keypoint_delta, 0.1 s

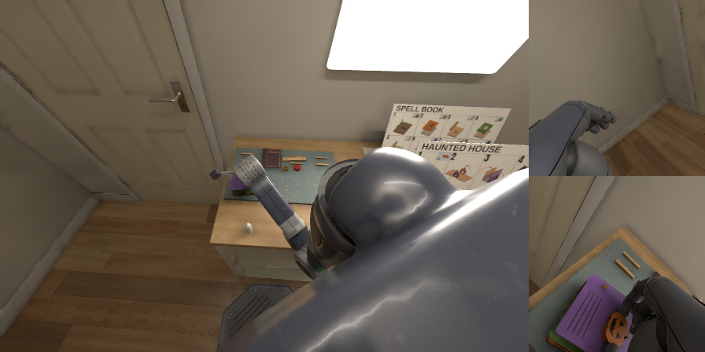R -65 574 422, 0 100 1, -9 -1 100, 21, tips 17 22 106, 17 71 108, 6 44 66, -10 42 59, -22 40 54. L -478 328 -125, -14 93 34, 91 25 -32, 96, tips 15 12 123, 21 -106 124, 4 -106 125, -13 -107 122, -28 -104 102. Base. Head -41 52. Camera 627, 0 79 62, 100 0 0

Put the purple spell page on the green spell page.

R500508499500501505500501496t500501499i501496498m500500500r500500500l501500500 L500500500 B500500500 E500500
